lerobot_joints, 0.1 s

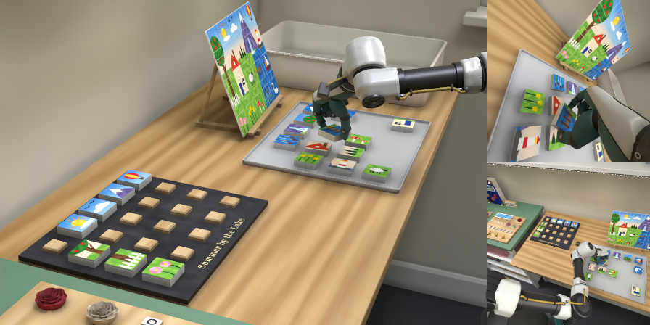R joints -9 52 93 12 -73 56, 350 -611 71, -21 -18 -96, 65 -76 0, 29, tips 15 16 124, 15 77 125, 6 45 64, -10 42 57, -21 41 52. Torso joints 399. Base. Camera 534 912 686, 0 -91 -42, -100 -2 3
{"j1.pos": -9.1, "j2.pos": 52.2, "j3.pos": 92.8, "j4.pos": 12.0, "j5.pos": -72.6, "j6.pos": 55.7, "grip.pos": 31, "thumb_x.pos": 15.2, "thumb_y.pos": 16.4, "thumb_z.pos": 124.3, "index_x.pos": 14.8, "index_y.pos": 76.7, "index_z.pos": 125.5, "middle_x.pos": 6.4, "middle_y.pos": 44.9, "middle_z.pos": 64.1, "ring_x.pos": -10.2, "ring_y.pos": 42.4, "ring_z.pos": 57.1, "little_x.pos": -21.5, "little_y.pos": 41.0, "little_z.pos": 51.8, "t1.pos": 399.5, "forward.pos": 0.0, "left.pos": 0.0, "turn_left.pos": 0.0}

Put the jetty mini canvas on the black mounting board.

{"j1.pos": -5.2, "j2.pos": 47.5, "j3.pos": 94.2, "j4.pos": 13.1, "j5.pos": -64.0, "j6.pos": 35.5, "grip.pos": 15, "thumb_x.pos": 16.0, "thumb_y.pos": 26.9, "thumb_z.pos": 123.2, "index_x.pos": 15.8, "index_y.pos": 66.7, "index_z.pos": 124.5, "middle_x.pos": 6.4, "middle_y.pos": 44.9, "middle_z.pos": 62.7, "ring_x.pos": -10.2, "ring_y.pos": 43.5, "ring_z.pos": 56.3, "little_x.pos": -21.9, "little_y.pos": 42.0, "little_z.pos": 51.4, "t1.pos": 399.5, "forward.pos": 0.0, "left.pos": 0.1, "turn_left.pos": 0.0}
